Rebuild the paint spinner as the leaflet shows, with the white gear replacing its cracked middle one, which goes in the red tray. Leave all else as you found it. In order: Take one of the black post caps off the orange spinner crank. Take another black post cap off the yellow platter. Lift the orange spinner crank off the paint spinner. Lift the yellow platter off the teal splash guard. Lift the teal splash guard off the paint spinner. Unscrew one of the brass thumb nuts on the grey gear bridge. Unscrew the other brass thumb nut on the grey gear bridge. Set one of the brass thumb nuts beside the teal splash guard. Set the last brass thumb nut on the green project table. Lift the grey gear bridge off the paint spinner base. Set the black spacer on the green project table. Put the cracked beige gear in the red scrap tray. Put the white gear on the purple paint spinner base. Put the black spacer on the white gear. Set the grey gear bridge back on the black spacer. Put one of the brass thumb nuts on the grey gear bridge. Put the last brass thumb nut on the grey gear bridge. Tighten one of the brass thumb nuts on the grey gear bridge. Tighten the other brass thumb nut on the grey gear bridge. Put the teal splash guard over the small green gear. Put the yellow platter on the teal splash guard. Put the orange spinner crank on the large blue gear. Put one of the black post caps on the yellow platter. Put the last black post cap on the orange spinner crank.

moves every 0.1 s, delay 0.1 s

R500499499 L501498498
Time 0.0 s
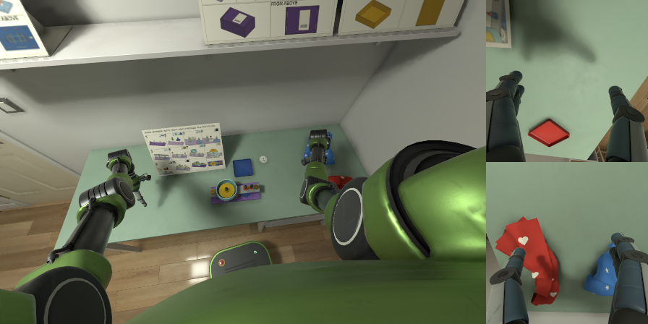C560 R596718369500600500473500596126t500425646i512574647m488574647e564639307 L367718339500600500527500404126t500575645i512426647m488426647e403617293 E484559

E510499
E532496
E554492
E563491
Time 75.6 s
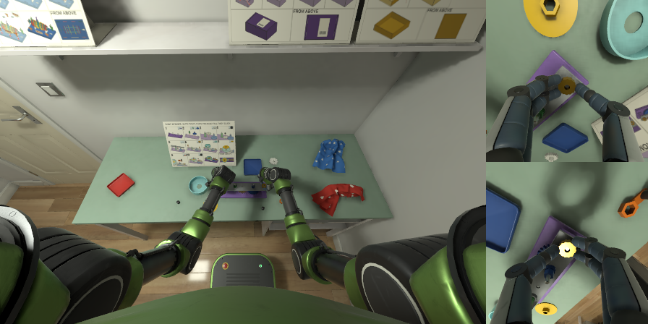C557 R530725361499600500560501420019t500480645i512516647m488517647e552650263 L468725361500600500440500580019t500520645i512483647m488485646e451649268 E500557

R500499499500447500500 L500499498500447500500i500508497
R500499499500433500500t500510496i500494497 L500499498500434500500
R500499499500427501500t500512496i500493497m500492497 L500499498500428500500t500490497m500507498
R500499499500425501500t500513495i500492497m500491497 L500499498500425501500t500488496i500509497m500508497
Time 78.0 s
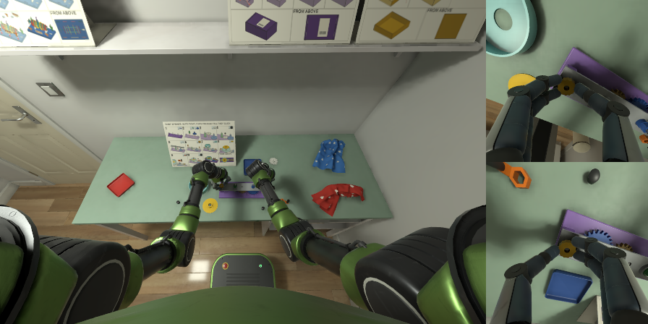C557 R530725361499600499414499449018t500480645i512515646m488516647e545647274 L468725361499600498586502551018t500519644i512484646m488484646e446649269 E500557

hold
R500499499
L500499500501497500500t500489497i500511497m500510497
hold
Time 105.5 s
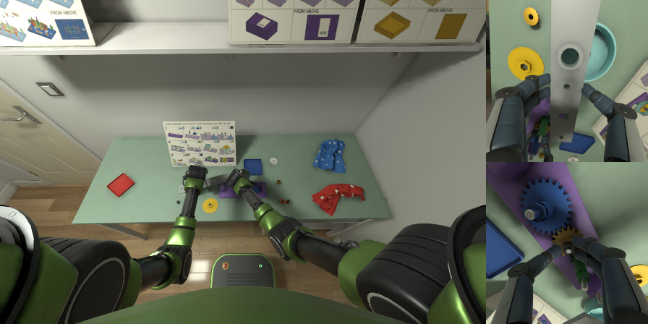C557 R499731361500600500457500410015t500484646i512515647m488517647e536645277 L444719362500600499471501596042t500529645i512470646m488470646e445651259 E500557

Rt500501500i500498500m500494500
Ri500499499m500497499
Rt500506498i500495498m500496498
Rt500511496i500492497m500495497
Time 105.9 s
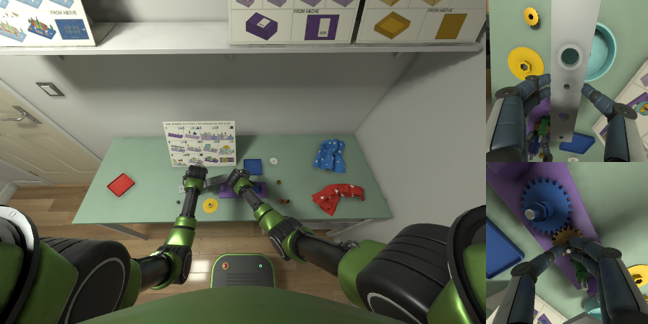C557 R499731361500600500457500410010t500485646i512513648m488512648e536645277 L444719362500600499471501596042t500529645i512470646m488470646e445651259 E500557

hold
R501496499t500509496m500495498
R501491499i500492497
R500486499m500494498
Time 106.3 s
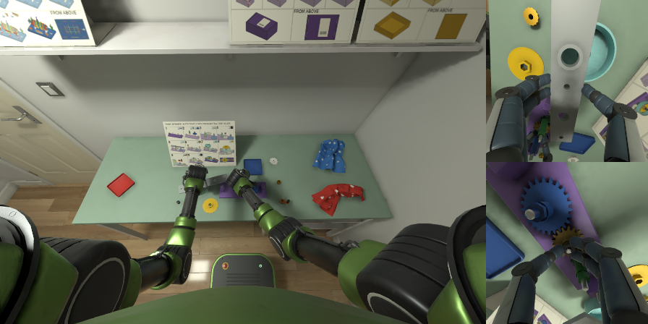C557 R499731361500600500457500410008t500488646i512512647m488512647e536645277 L444719362500600499471501596042t500529645i512470646m488470646e445651259 E500557

R500483499
R502481496
R504477491
R510480479
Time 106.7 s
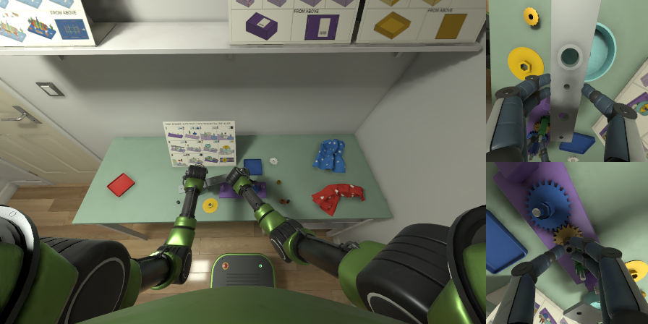C557 R499726361500600500457500410007t500488645i512513647m488512647e537646275 L444719362500600499471501596042t500529645i512470646m488470646e445651259 E500557

R517488463
R524502451t500509497i500491497m500493498
R527515445t500510496i500490496m500492497
R527527446t500511496i500489496
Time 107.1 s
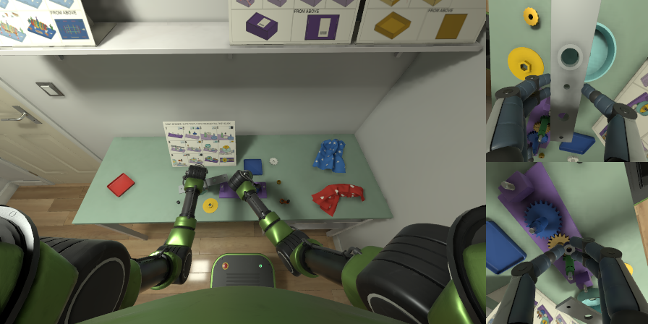C557 R503722352500600500457500410007t500488645i512513647m488512647e543649265 L444719362500600499471501596042t500529645i512470646m488470646e445651259 E500557

R525536449t500509496i500490496m500493497
R520535459t500507497i500492497m500495498
R512524474
R506511487
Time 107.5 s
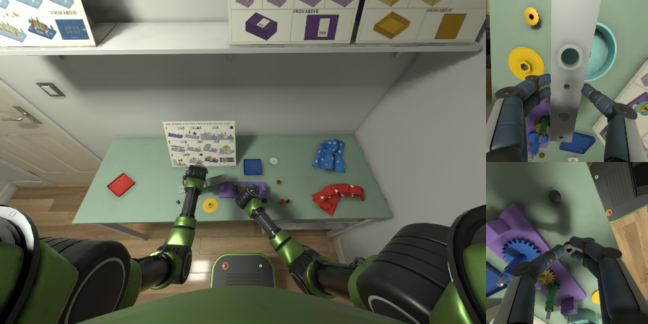C557 R511731337500600500457500410007t500488645i512512647m488512647e551652253 L444719362500600499471501596042t500529645i512470646m488470646e445651260 E500557

hold
hold
hold
hold
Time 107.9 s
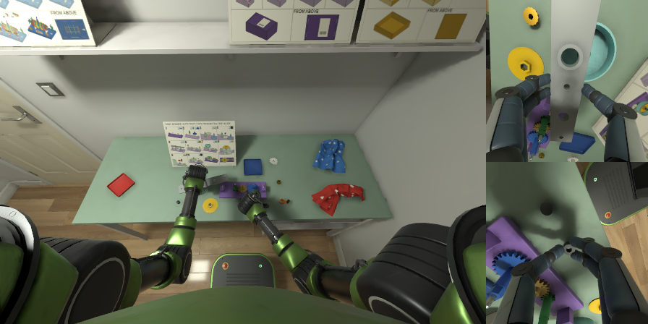C557 R513734333500600500457500410007t500488645i512512647m488512647e553652250 L444719362500600499471501596042t500529645i512470646m488470646e445651260 E500557

R500507499497500499500
R500514500495500498500
R500516501
R500513501
R500508500
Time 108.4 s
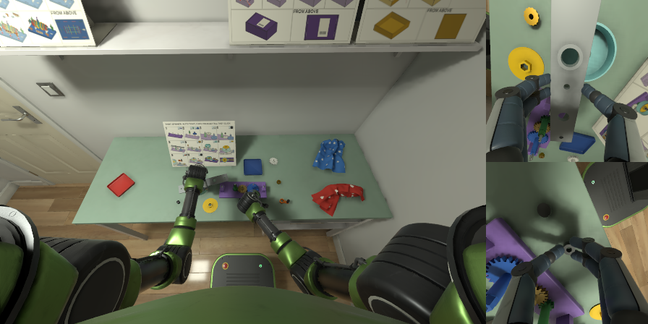C557 R513738334501600496457497410007t500488645i512512647m488512647e551651253 L444719362500600499471501596042t500529645i512470646m488470646e445651260 E500557

hold
R501501499500500500500
hold
hold
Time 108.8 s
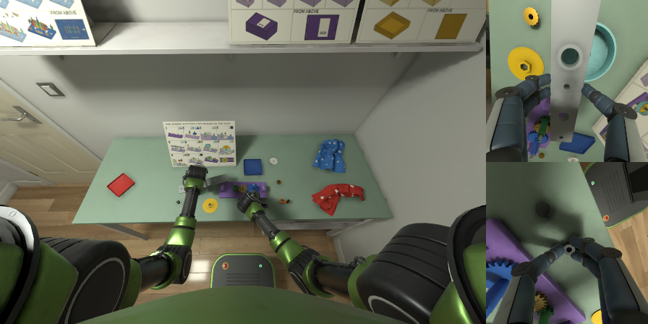C557 R513740334502600496457497410007t500488645i512512647m488512647e550651254 L444719362500600499471501596042t500529645i512470646m488470646e445651260 E500557

R500500499
Rt500505498i500493497m500496498
Rt500502499i500498499m500498499
Rt500499500i500501500m500501500
Rt500498500i500502500m500502500
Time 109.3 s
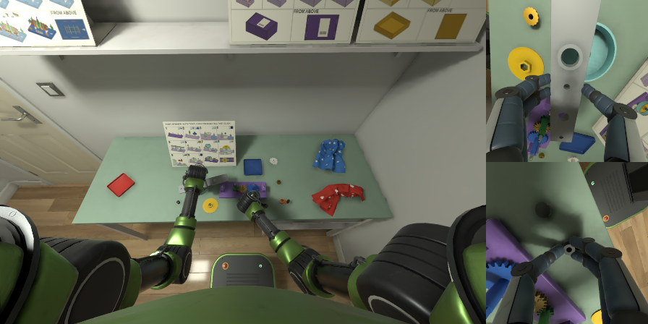C557 R513740334502600496457497410008t500487645i512513647m488513646e550651254 L444719362500600499471501596042t500529645i512470646m488470646e445651260 E500557

Rt500496500i500503500m500503500
Rt500495500i500504500m500504500
Rt500488500i500511499m500510500
Rt500487501i500508500m500508500
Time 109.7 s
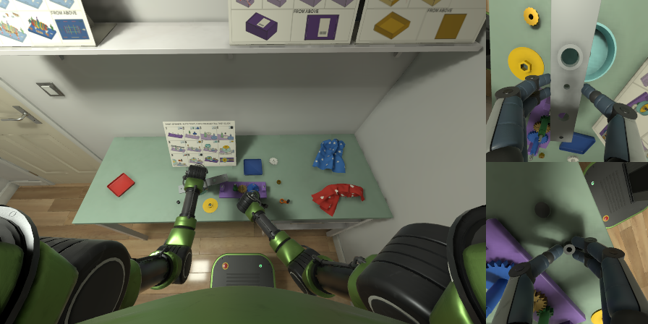C557 R513740334502600496457497410014t500485645i512516647m488516647e550651254 L444719362500600499471501596042t500529645i512470646m488470646e445651260 E500557

Rt500487501
Rt500491501i500502500
R501499499
R501492499
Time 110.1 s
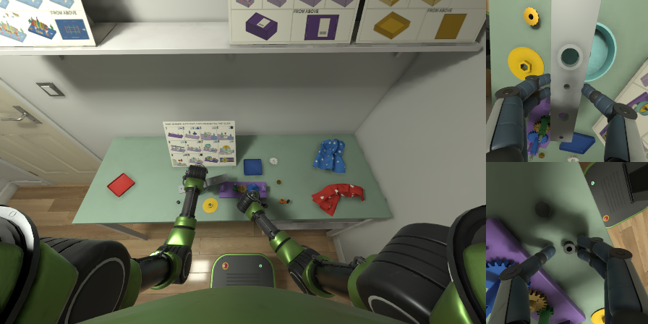C557 R513740334502600496457497410033t500473645i512524647m488523647e550651254 L444719362500600499471501596042t500529645i512470646m488470646e445651260 E500557

R501484499
R500479499503500501500t500503500
R501479498505500502500t500505500
R500484498t500505500
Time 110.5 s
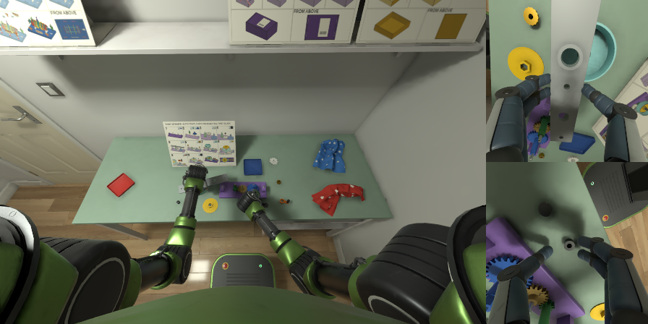C557 R513736334501600496457497410037t500470646i512524647m488523647e551651253 L444719362500600499471501596042t500529645i512470646m488470646e445651259 E500557

hold
R500496499t500502500
hold
hold
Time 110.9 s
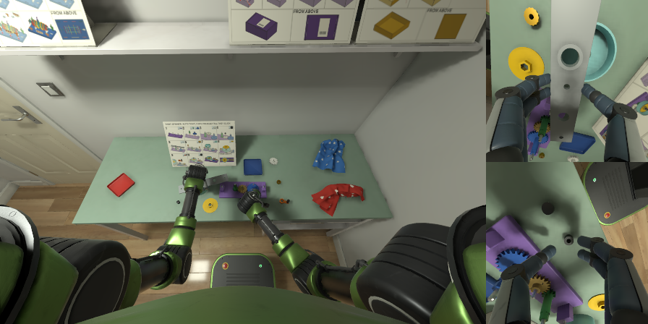C557 R513732334500600500457500410032t500475646i512524647m488523647e553652250 L444719362500600499471501596042t500529645i512470646m488470646e445651260 E500557

hold
hold
Rt500493502i500507502m500507502
Rt500476504i500523504m500524504
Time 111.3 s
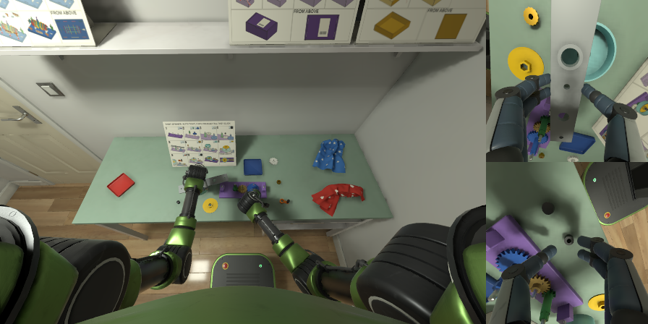C557 R513732333500600500457500410031t500475646i512524647m488523647e553652250 L444719362500600499471501596042t500529645i512470646m488470646e445651260 E500557

Rt500464503i500538502m500538502
Rt500459499i500539499m500539499
Rt500469496i500531496m500531496
hold
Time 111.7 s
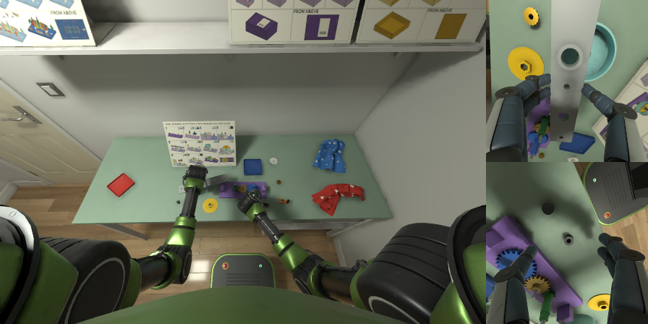C557 R513732333500600500457500410107t500437649i512562650m488561650e553652250 L444719362500600499471501596042t500529645i512470646m488470646e445651260 E500557

hold
hold
R493485515t500503499i500497499m500497499
R485470532t500511500i500489500m500489500
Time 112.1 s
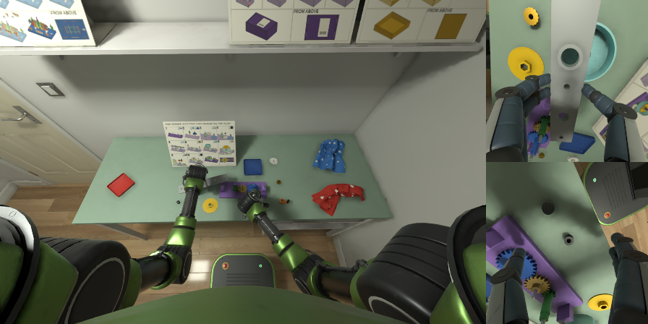C557 R513732334500600500457500410126t500425646i512573647m488573647e553652250 L444719362500600499471501596042t500529645i512470646m488470646e445651260 E500557

R477458546t500511500m500489500
R474457552t500511500i500490500m500489500
R472465556t500511499i500490499m500489499
R472478557t500508499i500490500m500489500
